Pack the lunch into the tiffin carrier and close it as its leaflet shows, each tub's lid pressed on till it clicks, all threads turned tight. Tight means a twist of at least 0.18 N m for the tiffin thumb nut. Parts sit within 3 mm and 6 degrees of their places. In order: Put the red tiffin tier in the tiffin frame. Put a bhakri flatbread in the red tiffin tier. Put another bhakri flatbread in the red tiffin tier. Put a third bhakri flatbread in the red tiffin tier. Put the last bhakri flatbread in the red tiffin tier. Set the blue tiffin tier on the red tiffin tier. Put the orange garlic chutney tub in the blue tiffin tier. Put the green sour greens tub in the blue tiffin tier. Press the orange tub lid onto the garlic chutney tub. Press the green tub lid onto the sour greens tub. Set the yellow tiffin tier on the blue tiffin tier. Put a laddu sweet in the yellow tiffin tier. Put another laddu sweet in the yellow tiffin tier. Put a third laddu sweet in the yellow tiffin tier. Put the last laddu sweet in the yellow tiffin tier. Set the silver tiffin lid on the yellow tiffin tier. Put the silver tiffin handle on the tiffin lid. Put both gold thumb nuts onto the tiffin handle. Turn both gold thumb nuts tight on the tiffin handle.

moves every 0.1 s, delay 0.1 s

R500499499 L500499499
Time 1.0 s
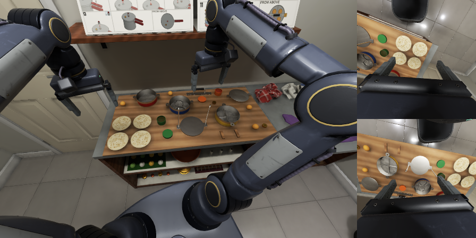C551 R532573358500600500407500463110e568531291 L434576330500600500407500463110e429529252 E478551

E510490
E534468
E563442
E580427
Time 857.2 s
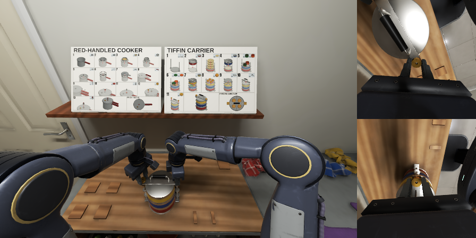C531 R502632342500600500502500400025e561546299 L462632342500600500437500422026e451535275 E500531

R500500499500556500500 L500500499500556500500
R500500499500556500500 L500500499500556500500
R500500499500557500500 L500500499500556500500e493501503
R500500500500555500500 L500500499500555500500
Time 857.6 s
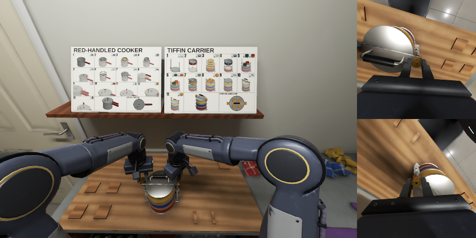C531 R502632342500600500421500439025e556543294 L462632342500600500400500504026e445536276 E500531

R500500500500556500500 L500500499500556500500
R500500500500556500500 L500500499500556500500
R500500500500556500500 L500500499500556500500
R500501500500557500500 L501500499500557500500
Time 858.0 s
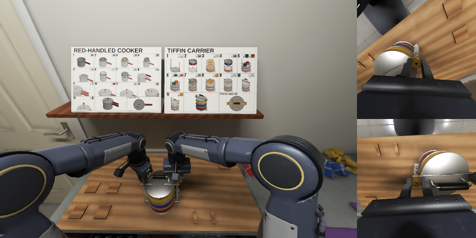C531 R502633342500600500401500516025e551541290 L462632342500600500434500575026e441537277 E500531

R500501500500556500500 L501500499500556500500
R500501499500556500500 L501500499500557500500
R500501499500557500500 L501500499500558500500
R500501499500557500500e489499494 L501500499500557500500
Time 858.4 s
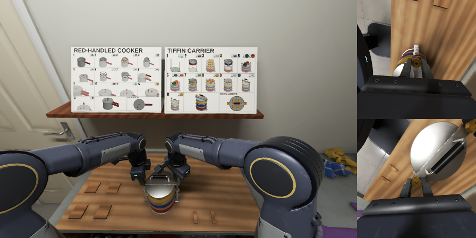C531 R502633342500600500444500583025e546540287 L462632342500600500511500599026e437538277 E500531

R500501499500556500500 L501500499500555500500
R500501499500556500500 L501500499500556500500
R500501499500553500500 L501500499500554500500
R500501499500534500500 L500500499500534500500
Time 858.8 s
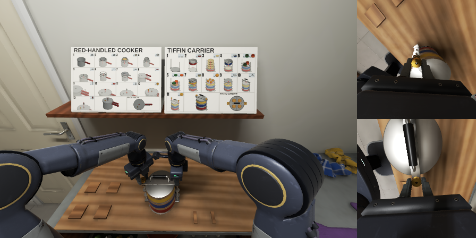C531 R502632342500600500522500598025e541539283 L462632342500600500579500561026e434539278 E500531

hold
L500500499500502500500
hold
hold
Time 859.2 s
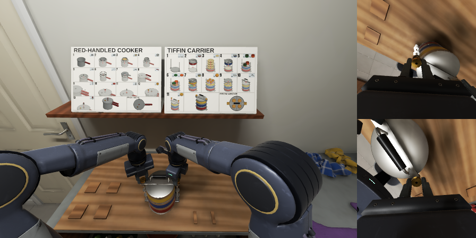C531 R502632342500600500542500591025e540539283 L462632342500600500590500543026e433539278 E500531

R500501499500499500510 L500500499500500500510
R500501499500499500507 L500500499500500500507
hold
R501501499
L501500499
R501499499500500500500
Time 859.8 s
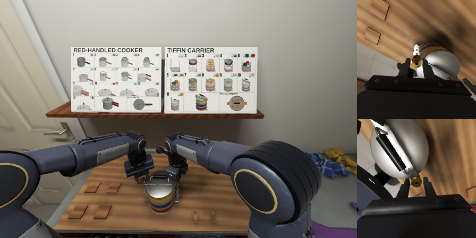C531 R502633342500600500541500591032e540539283 L462632342500600500590500543033e434539278 E500531

R500499498500496500500 L501499499500496500500e504498499
R500499499500477500500 L500499499500477500500
R501499499500457500500 L501499499500457500500
R501500499500446500500 L501500499500446500500
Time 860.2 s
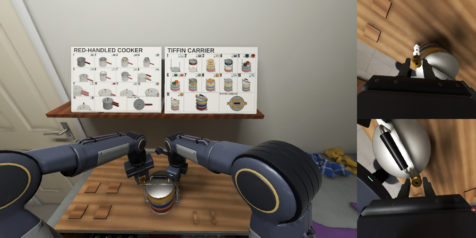C531 R502633342500600500521500598032e542539284 L462633342500600500579500562033e435538278 E500531

R500500499500444500500 L501500499500443500500
R500499499500444500500 L500499498500444500500
R501499499500443500500 L500499499500443501500
R501499499500444500500 L501499499500444501500
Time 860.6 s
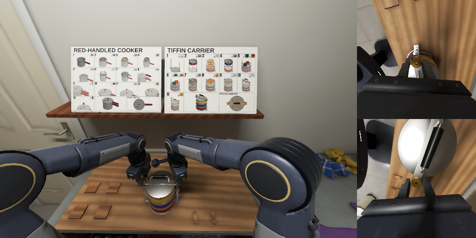C531 R502633342500600500443500582032e548540288 L462633342500600500510500600033e438537277 E500531

R501500499500443500500 L501499499500443500500
R500500499500444500500 L500500499500444500500
R500500499500444500500 L500500499500444500500e512498499
R501499499500445500500 L501499499500444500500
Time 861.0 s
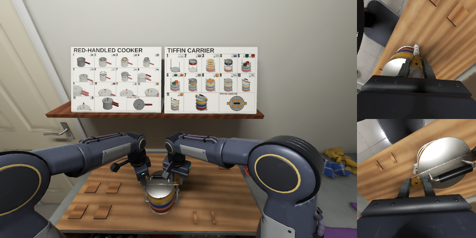C531 R502633342500600500401500515032e552542292 L462633342500600500434500575033e442537276 E500531

R501499499500443500500 L501499499500443500500
R500499499500443500500 L500499499500444500500
R500500499500444500500 L500499499500445500500
R500500499500445500500 L501500499500444500500
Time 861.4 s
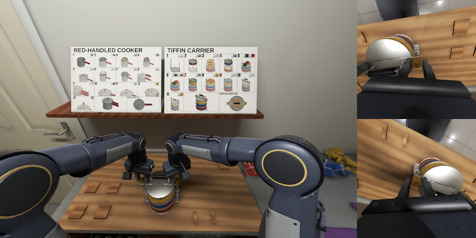C531 R502633342500600500422500437032e557544295 L462632342500600500400500502033e446536275 E500531

R501500499500445500500 L500500499500444500500
R500499499500443500500 L500500499500443500500e516498498
R500499499500443500500 L500499499500443500500
R500499499500444500500 L501499499500444500500
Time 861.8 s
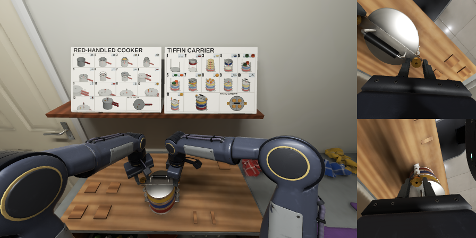C531 R502633342500600500493500400032e561546299 L462633342500600500430500428033e452535275 E500531

R501500499500444500500 L500499499500444500500
R500500499500443500500 L500499499500443500500
R500500499500444500500e511511512 L500499499500444501500
R500499499501444500500 L501500499500444501500
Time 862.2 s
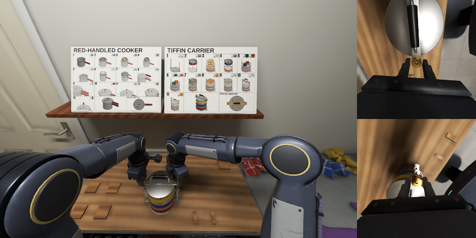C531 R502633342500600500568500426032e565550303 L462633342500600500505500400033e459535274 E500531

R501500499500444500500 L501500499500444500500
R500499498500443500500 L500499499500444500500e528504500
R500499499500447500500 L499499499500448500500
R500500499500467500500 L500499499500467500500
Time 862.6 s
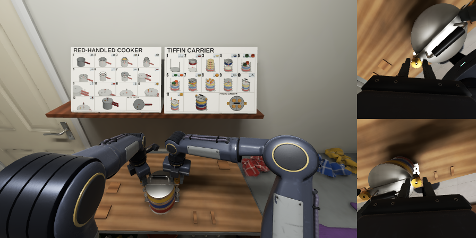C531 R502633342500600500600500499032e569554307 L462632342500600500576500435033e470536274 E500531

R500500499500487500500 L500500498500487500500
hold
R500499499500500500468 L500500499501500500468
hold
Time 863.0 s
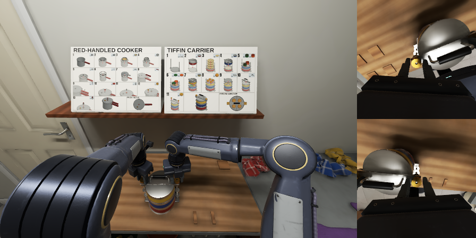C531 R502633342500600500598500519032e569555308 L462633342500600500587500451033e471537273 E500531

hold
hold
L500499499
hold
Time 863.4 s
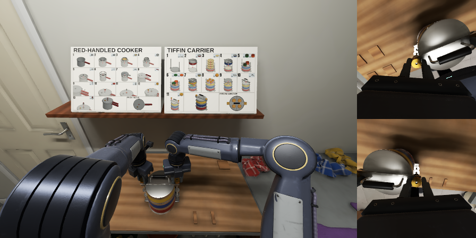C531 R502633342500600500598500519026e569555308 L462633342500600500587500452026e471537273 E500531

R500500499500504500500 L500499499500504500500
R500500499500523500500 L500499499500523500500
R500500499500544500500 L500499499500544500500
R500500499500555500500 L500499499500555500500
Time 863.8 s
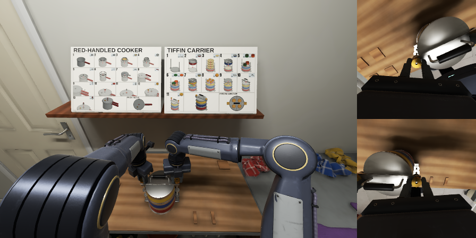C531 R502633342500600500600500506026e569554307 L462633342500600500581500441026e469536273 E500531

R500500499501556500500 L500499499500556500500
R500500499501556500500 L500499499500555500500
R500500499500556500500 L500499499500555500500
R500500499500556500500 L500499499500556500500
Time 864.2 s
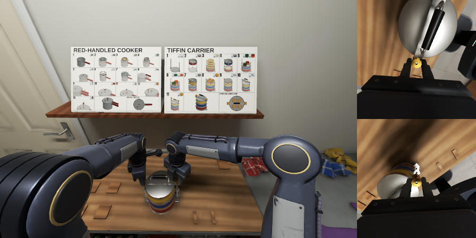C531 R502633342500600500566500425026e564549302 L462633342500600500503500400026e457535274 E500531

R500500499500556500500 L500499499500556500500
R500500499500556500500 L500499499500557500500
R500500499500556500500 L500499499500557500500
R500500499500556500500 L500499499500556500500
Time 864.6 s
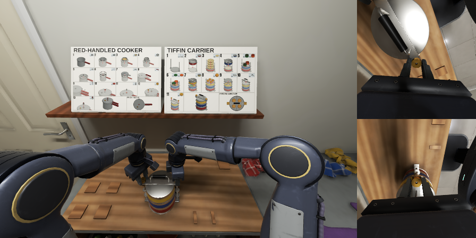C531 R502633342500600500501500400026e561546299 L462633342500600500436500423026e451535275 E500531

R500500499500557500500 L500499499500556500500
R500500499500557500500 L500499499500557500500
R500500499500556500500e491497495 L500499499500556500500
R500500499500557500500 L500499499500557500500
